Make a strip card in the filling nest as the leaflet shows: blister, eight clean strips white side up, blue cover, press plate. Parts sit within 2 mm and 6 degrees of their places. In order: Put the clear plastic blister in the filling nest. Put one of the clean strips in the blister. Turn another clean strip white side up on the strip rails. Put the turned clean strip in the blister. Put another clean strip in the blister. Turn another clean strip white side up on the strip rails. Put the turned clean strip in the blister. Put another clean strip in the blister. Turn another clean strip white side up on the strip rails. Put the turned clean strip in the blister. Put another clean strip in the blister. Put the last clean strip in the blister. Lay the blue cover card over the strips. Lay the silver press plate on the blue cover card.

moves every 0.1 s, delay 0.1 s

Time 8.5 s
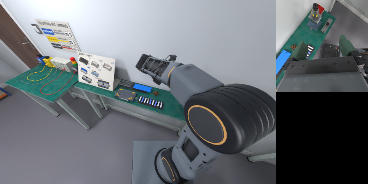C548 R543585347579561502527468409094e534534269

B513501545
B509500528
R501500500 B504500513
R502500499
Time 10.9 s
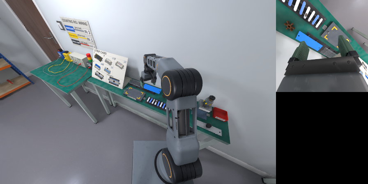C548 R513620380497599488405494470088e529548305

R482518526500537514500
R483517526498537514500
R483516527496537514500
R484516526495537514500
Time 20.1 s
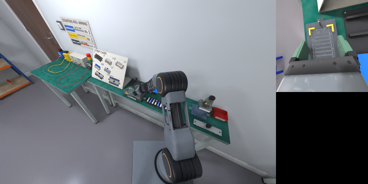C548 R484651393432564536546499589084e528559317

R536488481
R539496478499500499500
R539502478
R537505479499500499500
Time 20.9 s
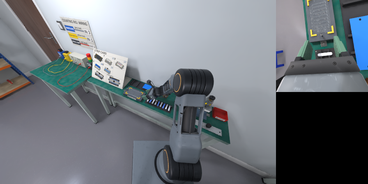C548 R511649379434566536547500588064e541550308

R508506495
hold
hold
hold
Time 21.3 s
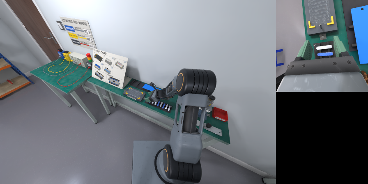C548 R515652376434566535547500588064e544551309

R500500501
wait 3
R500504500
R500508501
R499510502
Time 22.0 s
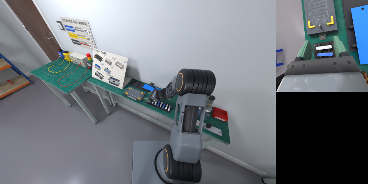C548 R515653377434566535547500588064e543551309

R499509501500500500489
R500506500
R500504500
hold
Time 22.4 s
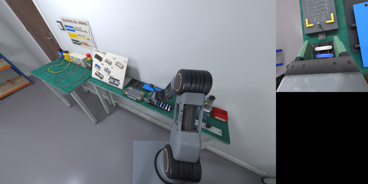C548 R515656377434566535547500588063e544553312

hold
hold
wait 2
R498492502
R494484504
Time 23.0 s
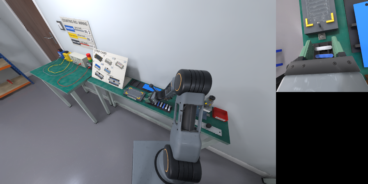C548 R515656377434566535547500588055e544554312

R484476509
R474474514
R464480520
R458489523
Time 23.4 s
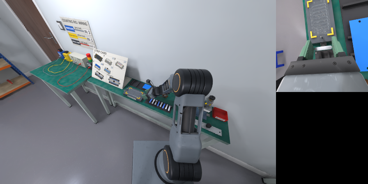C548 R507647381434566535547500588055e540550309

R455497524
R454499524500499500500
R455501524
R458504523
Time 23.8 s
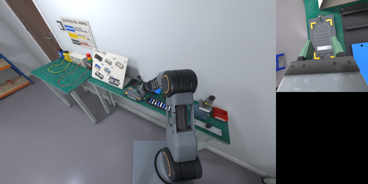C548 R488645391433566534546500589055e532554312

R465509519
R473515514
R483516509
R491514506
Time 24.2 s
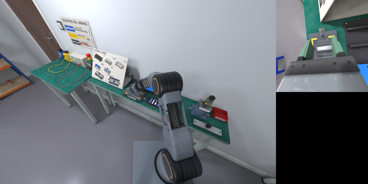C548 R474649398433566534546500589055e524561318

R497508503
hold
hold
hold
hold
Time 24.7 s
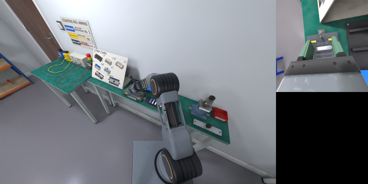C548 R473652399433566534546500589055e523564320

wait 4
R501499499
R501498499
R500499499
R499502500
hold
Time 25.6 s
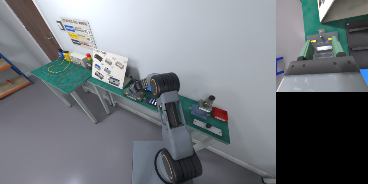C548 R473652399433566534546500589055e523564320

hold
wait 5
R500500500500500500510
hold
hold
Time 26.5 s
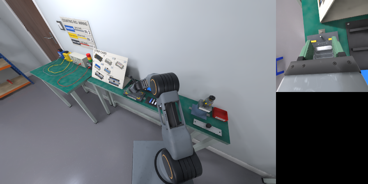C548 R473652399433566534546500589055e523564320

hold
hold
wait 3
R504493498501500501500
R511486494502501502500
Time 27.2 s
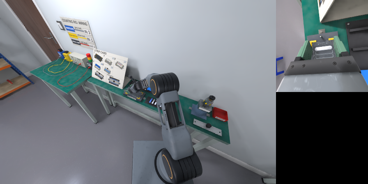C548 R473652399433566534546500589065e523564320

R523483488503501504500
R534486481503502506500
R543492477503502507500
R546496475503501507500
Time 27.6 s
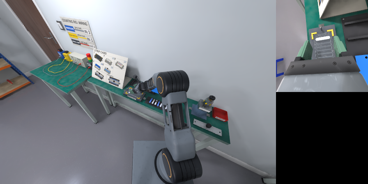C548 R484646393430560539548500588065e528557316

R548499474503501507500
R547500474503502506500
R545502476503501506500
R542505478503501505500
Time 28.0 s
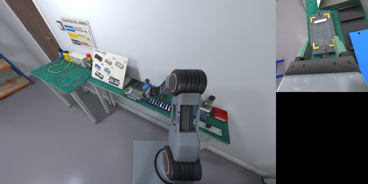C548 R503645383426551543550500586065e538552311

R537510480502501504500
R531513482502501503500
R523515487501500502500
R516513491
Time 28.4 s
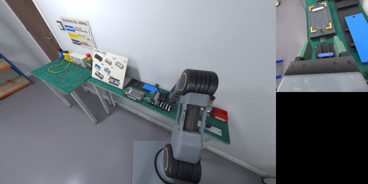C548 R518649375424545546552499586065e548553311

R508508495500500501500
hold
hold
hold
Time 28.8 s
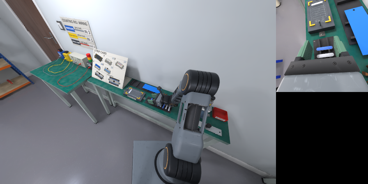C548 R521652373423545546552500586065e551555312

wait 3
R501503501
R500505502
R500507502500499500500
R500506502500499500488
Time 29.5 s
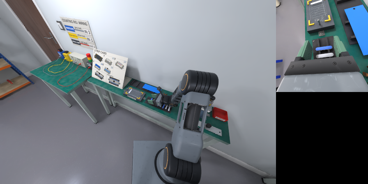C548 R521654374423545546551500586065e551556313

R500505501
hold
hold
R500500500
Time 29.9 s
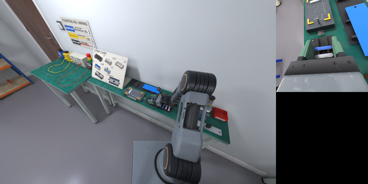C548 R521655374423545546551500586055e552558315

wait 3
R500496500498500496500
R500492500495500492500
R499492500491499485500
R499497500488499479500
